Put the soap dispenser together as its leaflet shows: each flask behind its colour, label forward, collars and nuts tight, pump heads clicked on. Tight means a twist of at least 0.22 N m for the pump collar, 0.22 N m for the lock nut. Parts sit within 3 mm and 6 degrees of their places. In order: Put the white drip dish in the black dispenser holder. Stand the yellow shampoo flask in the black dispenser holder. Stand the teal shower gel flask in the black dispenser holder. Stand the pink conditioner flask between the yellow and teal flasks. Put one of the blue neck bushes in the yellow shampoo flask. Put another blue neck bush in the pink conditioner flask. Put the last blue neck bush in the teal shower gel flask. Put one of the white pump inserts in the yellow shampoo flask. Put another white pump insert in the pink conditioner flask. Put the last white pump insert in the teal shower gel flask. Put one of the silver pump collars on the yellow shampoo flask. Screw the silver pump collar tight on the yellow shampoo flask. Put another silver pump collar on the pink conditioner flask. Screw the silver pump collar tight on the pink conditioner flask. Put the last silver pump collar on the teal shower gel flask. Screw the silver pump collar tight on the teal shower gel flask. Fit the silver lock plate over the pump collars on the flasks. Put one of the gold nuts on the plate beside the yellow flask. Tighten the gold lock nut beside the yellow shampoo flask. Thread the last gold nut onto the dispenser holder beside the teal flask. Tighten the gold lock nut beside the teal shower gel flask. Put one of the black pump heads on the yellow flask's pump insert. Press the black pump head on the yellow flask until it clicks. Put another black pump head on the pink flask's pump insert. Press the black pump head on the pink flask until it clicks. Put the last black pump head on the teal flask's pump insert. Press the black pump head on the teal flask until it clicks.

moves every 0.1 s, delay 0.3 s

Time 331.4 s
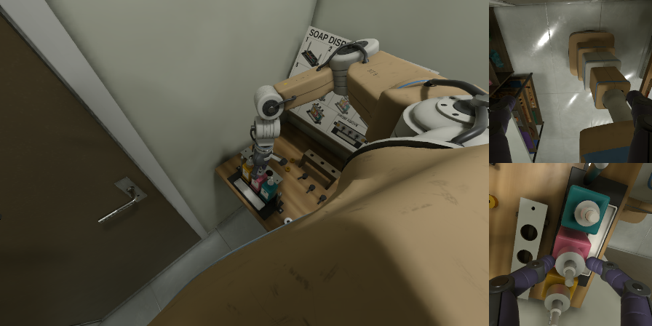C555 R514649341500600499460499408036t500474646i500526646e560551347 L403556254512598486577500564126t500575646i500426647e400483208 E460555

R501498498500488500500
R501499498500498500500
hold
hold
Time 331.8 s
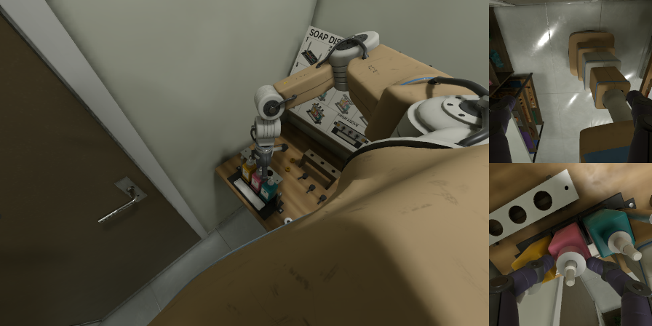C555 R514649341500600500522500403037t500473646i500526646e559549348 L403556254512598486577500564126t500575646i500426647e400483208 E460555

Rt500505500i500496500
hold
Rt500505500i500496500
Rt500501500i500495500
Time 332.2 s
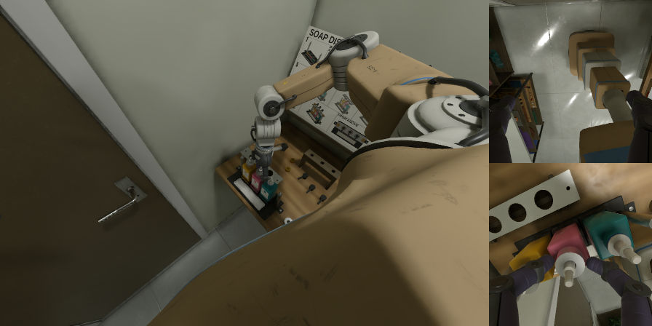C555 R514649341500600500524500403037t500473646i500526646e559549348 L403555254512598486577500564126t500575646i500426647e400483208 E460555

Rt500510497i500486496
Rt500520492i500472488
R500498499500504500500t500529486i500462479
R500498499500523500500
R500498498500543500500t500528487i500462479
R500498498500552500500
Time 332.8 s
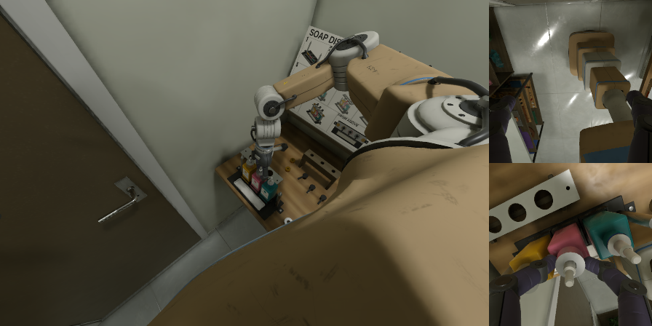C555 R514649341500600500523500403027t500478646i500522646e559549348 L403556254512598486577500564126t500575646i500426647e400483208 E460555

R500498499500552500500t500527488
R500498499500541499500
R500498499500528499500
R500499499500522500500
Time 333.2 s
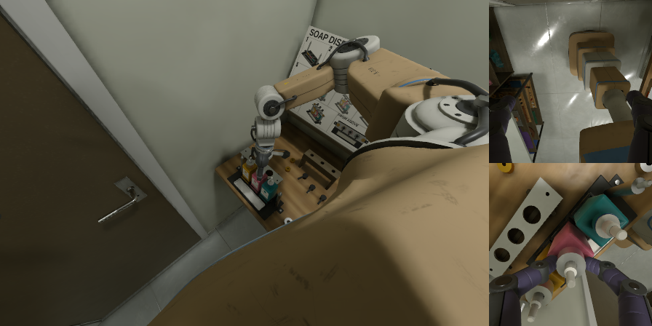C555 R514649341500600499462499408026t500479645i500522646e560552347 L403555254512598486577500564126t500575646i500426647e400483208 E460555

R500499499500520500500
R500498498500520500500e498500500
R500498498500521500500
R500498499500521500500
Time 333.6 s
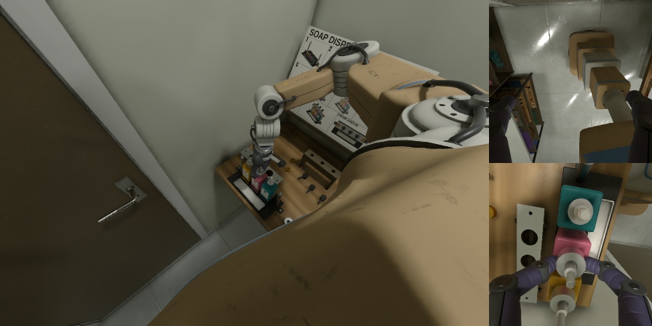C555 R514649341500600499426499433026t500479645i500521646e561553347 L403556254512598486577500564126t500575646i500426647e400483208 E460555

R501498499500521500500
R500498498500521500500
R500498498500520500500
R500498499500520499500
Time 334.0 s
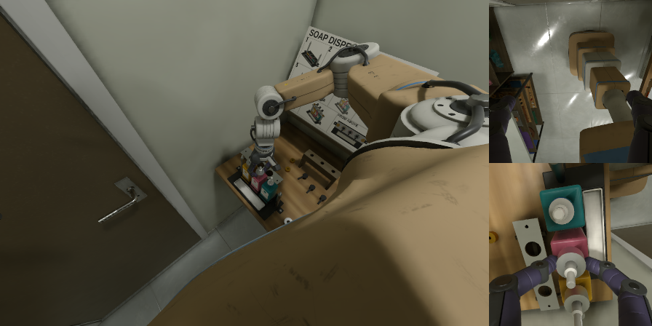C555 R514649341500600499411499455026t500479645i500521646e561553347 L403556254512598486577500564126t500575646i500426647e400483208 E460555

R500498499500521499500
R500498498501521500500
R500499498501520500500e498498501
R500498499500520500500
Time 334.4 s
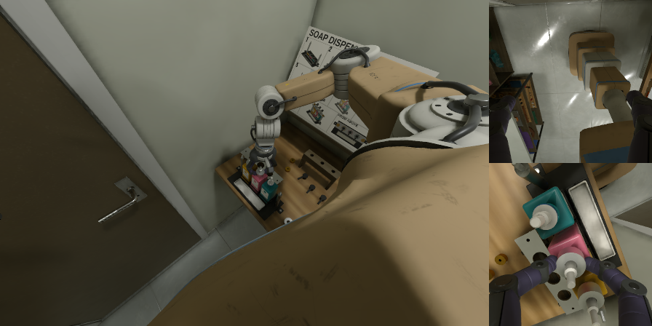C555 R514649341500600499401500485026t500479645i500521646e561554347 L403556254512598486577500564126t500575646i500426647e400483208 E460555

R500498499500520500500
R501498498500521500500
R501498498500519500500
R500498499500512500500
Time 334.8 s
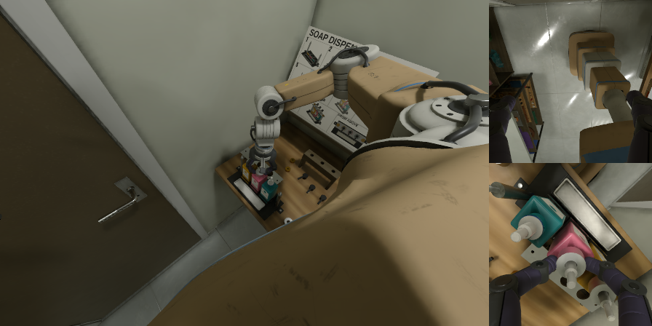C555 R514649341500600499402500520026t500479645i500521646e561554347 L403556254512598486577500564126t500575646i500426647e400483208 E460555

hold
hold
Rt500521492i500469486
Rt500507498i500489497
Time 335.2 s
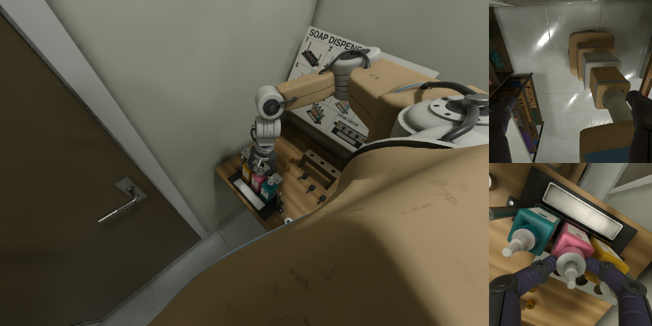C555 R514649341500600499409500541026t500479645i500521646e562555346 L403556254512598486577500564126t500575646i500426647e400483208 E460555

Rt500499500i500501500
Rt500497500i500503500
Ri500503500
hold
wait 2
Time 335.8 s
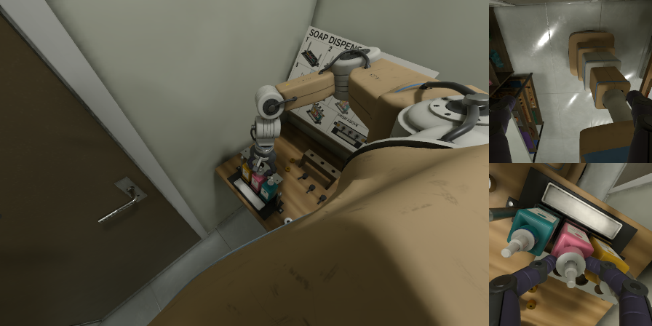C555 R514649341500600499409500541031t500476646i500524646e562555346 L403556254512598486577500564126t500575646i500426647e400483208 E460555

R500499498500496500500
R500499498500475500500
R500499499501453500500
R500499499501443500500t500499500
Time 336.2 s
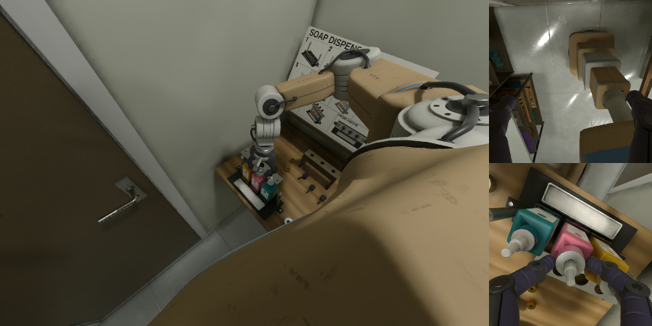C555 R514649341500600499408500539034t500475646i500525646e561555346 L403556254512598486577500564126t500575646i500426647e400483208 E460555

R501499498500441499500
R501498498500440499500e494494502
R500499499501441500500i500501500
R500499499500441501500t500499500
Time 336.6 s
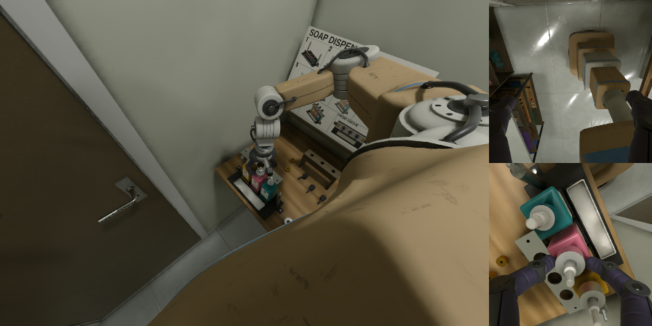C555 R514649341500600500404500473034t500475646i500525646e561554347 L403556254512598486577500564126t500575646i500426647e400483208 E460555

R500499498500441500500e496493502
R500498499501441500500
R500498499501444500500
R500499498500465500500
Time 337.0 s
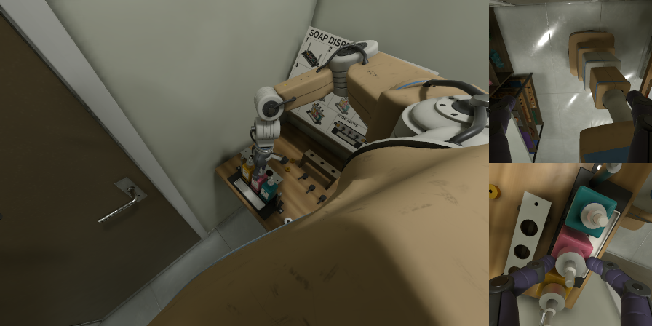C555 R514649341500600500460500408036t500474646i500526646e560552347 L403556254512598486577500564126t500575646i500426647e400483208 E460555

hold
R501498498500498500500
hold
R500498499t500504500i500495500
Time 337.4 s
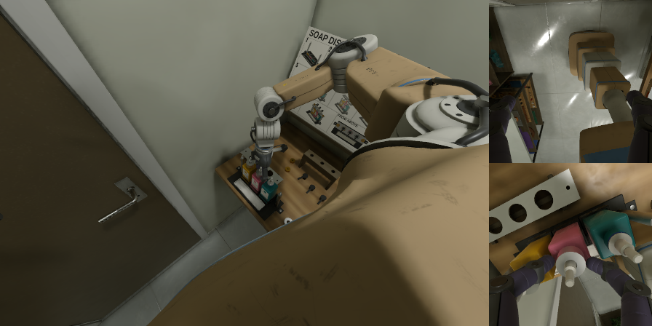C555 R514650341500600500524500403036t500473646i500526646e559550348 L403556254512598486577500564126t500575646i500426647e400483208 E460555

hold
Rt500504500
Rt500501500i500499500
Rt500510497i500484495
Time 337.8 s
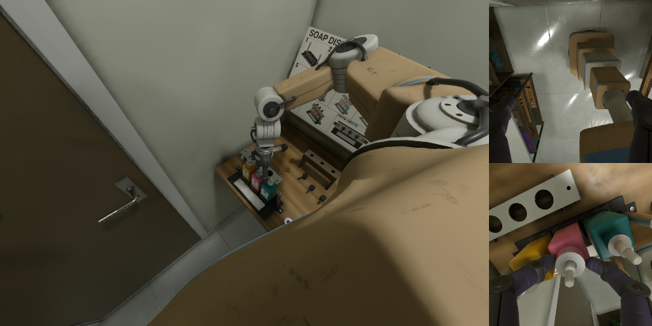C555 R514649341500600500524500403033t500475646i500524646e559550348 L403556254512598486577500564126t500575646i500426647e400483208 E460555

Rt500520492i500470487
Rt500527487i500461479
hold
R500498499500502500500t500527488i500462480
R500498499500510500500
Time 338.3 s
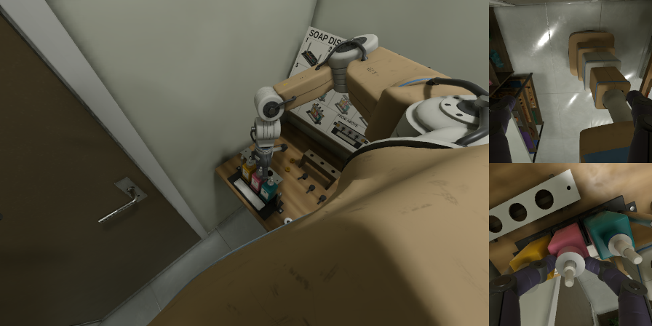C555 R514649341500600500524500403028t500477646i500522646e559550348 L403556254512598486577500564126t500575646i500426647e400483208 E460555

R501498499500518500500
R501498499500522500500
R500498499501523500500
R500498499501523500500
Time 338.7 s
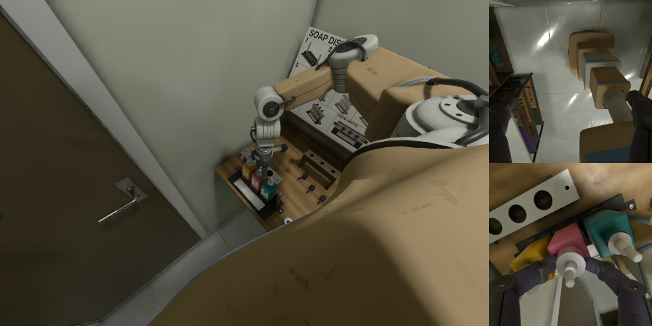C555 R514649341500600500518500402026t500478645i500521646e559550348 L403556254512598486577500564126t500575646i500426647e400483208 E460555

R500498499500496500500
hold
hold
hold
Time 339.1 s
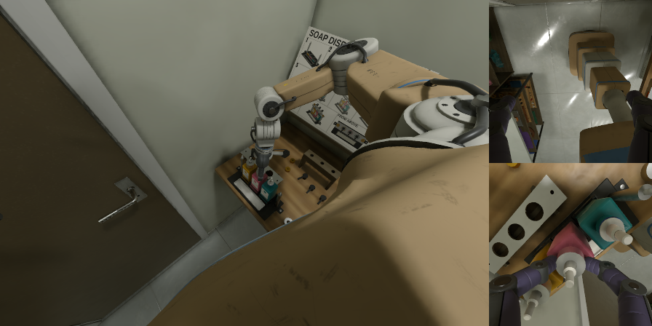C555 R514649341500600500485500401026t500479645i500521646e560552347 L403556254512598486577500564126t500575646i500426647e400483208 E460555

hold
R500499498500505500500
R500499498500510500500
R500498499500512500500
R501498499501512500500
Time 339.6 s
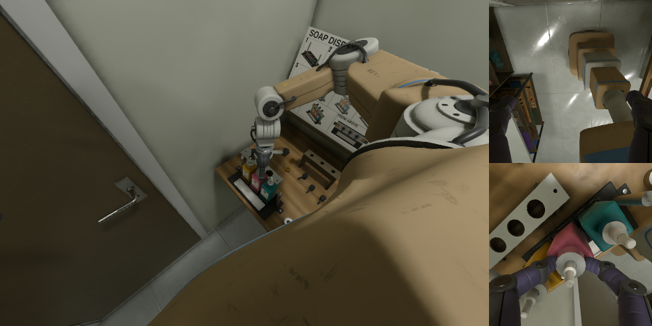C555 R514649341500600500496500400026t500478645i500521646e560551347 L403556254512598486577500564126t500575646i500426647e400483208 E460555

R501498498501508500500
hold
hold
R500498499500505500500
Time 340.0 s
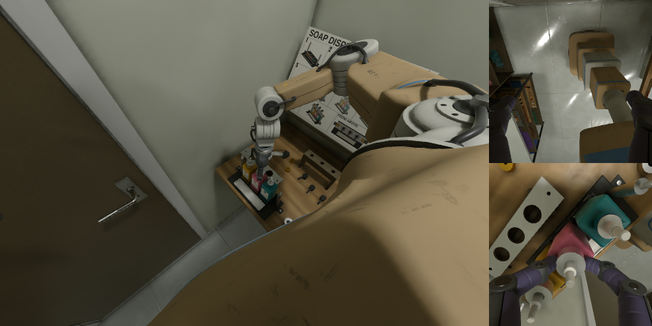C555 R514650341500600500480500402026t500479645i500521646e560552347 L403556254512598486577500564126t500575646i500426647e400483208 E460555

R500498499500509500500
R500498499500508500500
hold
hold
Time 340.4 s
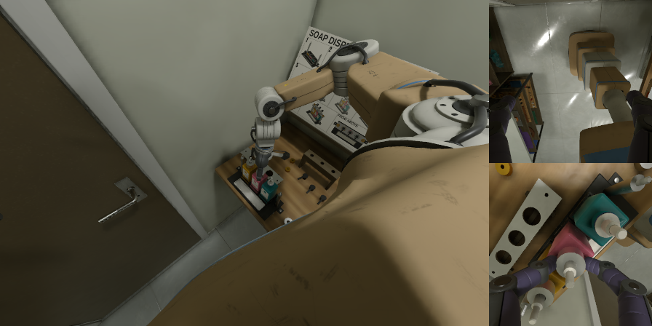C555 R514650341500600500476500403026t500479645i500521646e560552347 L403556254512598486577500564126t500575646i500426647e400483208 E460555

Rt500520492i500470486
Rt500507498i500489497
Rt500499500i500501500
Rt500497500i500503500
Rt500495500i500504500
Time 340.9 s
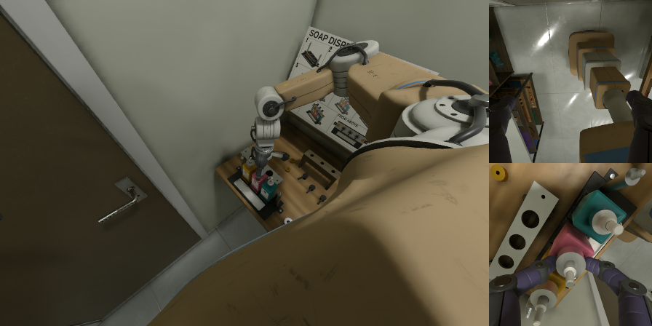C555 R514650341500600499470499405026t500479645i500521646e560552347 L403556254512598486577500564126t500575646i500426647e400483208 E460555

Rt500493500i500507500
hold
Ri500504500
R500497498
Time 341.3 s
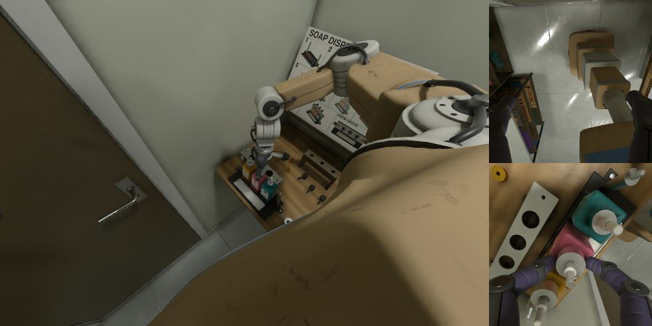C555 R514649341500600500469500405035t500474645i500525646e560552347 L403556254512598486577500564126t500575646i500426647e400483208 E460555

R501489496t500500501
R503481493501501500500
R509480483500503500500
R516485474500505500500
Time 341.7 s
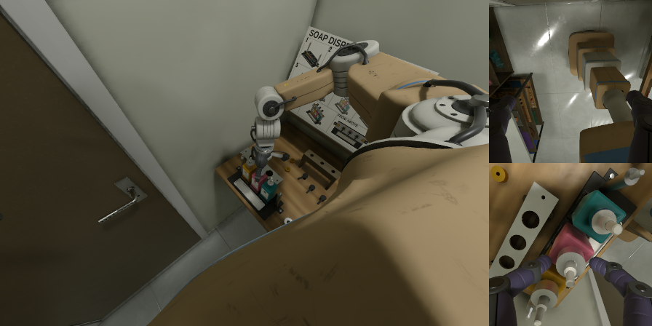C555 R514649341500600500469500405044t500470645i500530646e560552347 L403556254512598486577500564126t500575646i500426647e400483208 E460555

R527493467500507499500e515499497
R535503463500508499500e521502496
R538512462499508500500
R537519464499509500500
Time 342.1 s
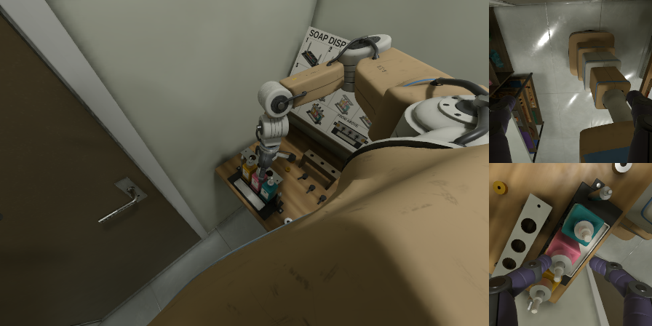C555 R520642333499600501464500407044t500470646i500530646e567549347 L403556254512598486577500564126t500575646i500426647e400483208 E460555

R534525466500509500500
R530530467500508500500
R522535467500508500500
R514537469500508500500
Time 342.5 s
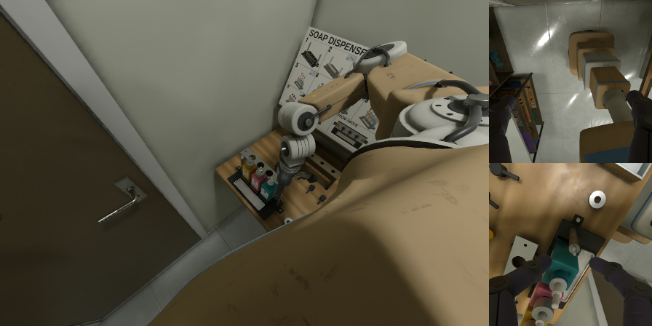C555 R535649318500600500452500412044t500470646i500530646e577555342 L403556254512598486577500564126t500575646i500426647e399483209 E460555

R504532475
R496524481
R495511490
R498503496
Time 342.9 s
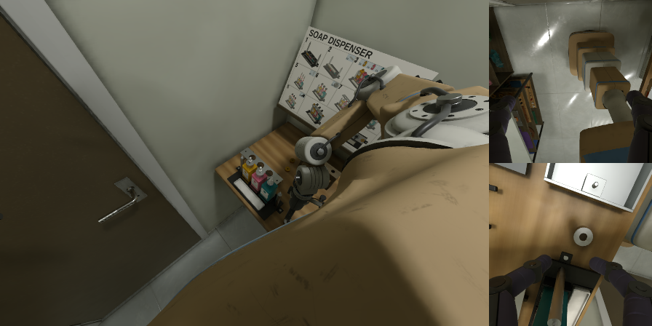C555 R544665305501600500442501419044t500470646i500530646e578567337 L403556254512598486577500564126t500575646i500426647e399483209 E460555

hold
hold
R499507499e496502501
R499516499e495506499
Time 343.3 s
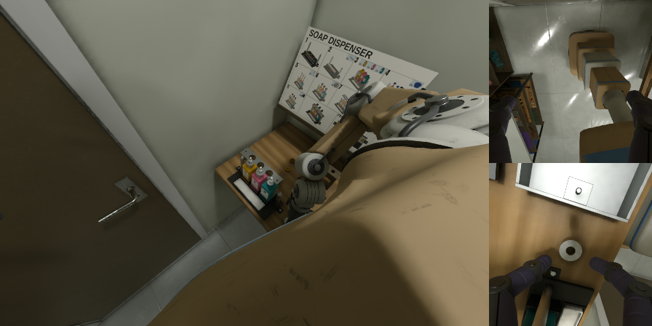C555 R543669301500600500442500418044t500470646i500530646e577570337 L403556254512598486577500564126t500575646i500426647e400483209 E460555

R499517500e496508497
R500515499e497507498
R500513498
R500510499
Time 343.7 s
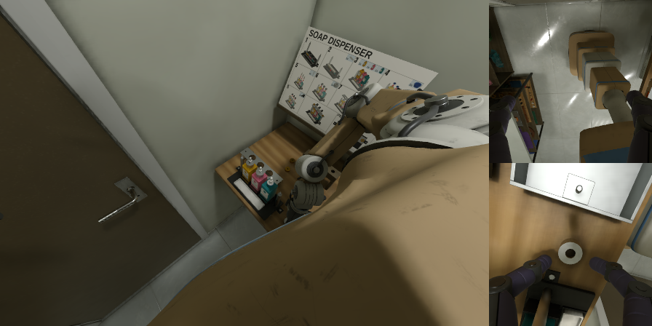C555 R542674301500600500442500418044t500470646i500530646e575572336 L403556254512598486577500564126t500575646i500426647e399484209 E460555

R501505499
hold
hold
hold
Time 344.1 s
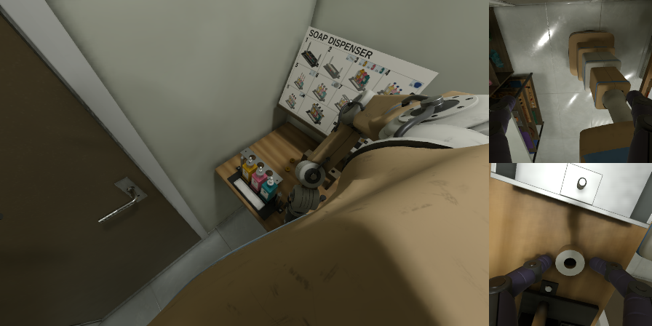C555 R542680302500600500442500418044t500470646i500530646e574574335 L403556254512598486577500564126t500575646i500426647e399483209 E460555

Rt500506500i500495500
hold
hold
Rt500506500i500495500
Rt500506500i500496500
